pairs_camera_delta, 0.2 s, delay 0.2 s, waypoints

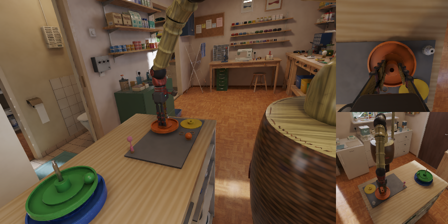R -23 50 942, 10 92 37, 38 -38 84, 38. Base. Camera 458, -10 -92 -37

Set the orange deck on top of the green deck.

position x=-45 y=-29 z=-77 rotation rx=+0.0 ry=+0.0 rz=-0.1 grip=-11 | base forward=+0 left=+0 turn_left=+0.0
